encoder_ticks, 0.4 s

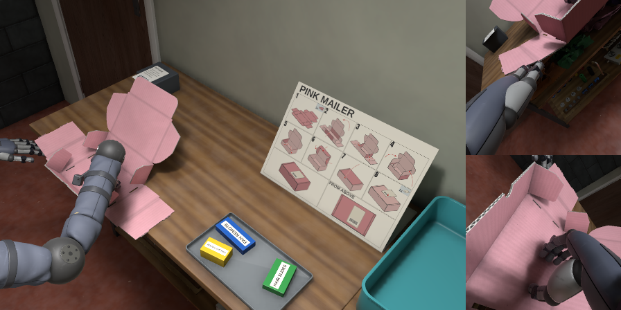R joints 52 17 -52 68 70 -62 -57, 628 -31 798, 22 0 -98, 11 99 3, 47, tips 15 15 124, 21 78 125, 4 77 125, -12 78 122, -27 80 109. L joints 58 69 -95 118 17 -38 68, 471 254 767, 12 -3 -99, -95 29 -12, 29, tips 55 -104 74, 27 -142 98, 5 -153 102, -17 -145 98, -40 -123 85. Torso joints 656. Base. Camera 160 -929 1750, 55 49 -67, 66 -75 0
2644,2243,1458,2819,2850,1341,1405,47,15,15,124,21,78,125,4,77,125,-12,78,122,-27,80,109,2706,2835,970,3395,2236,1614,2824,29,55,-104,74,27,-142,98,5,-153,102,-17,-145,98,-40,-123,85,656,0,0,2048

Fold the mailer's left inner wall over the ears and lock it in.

2637,2239,1454,2801,2849,1347,1395,45,18,17,125,21,77,125,3,77,125,-12,78,122,-27,80,109,2922,2865,875,3380,2650,1669,2406,30,55,-104,75,27,-143,97,4,-153,102,-17,-145,97,-40,-123,85,657,0,0,2048
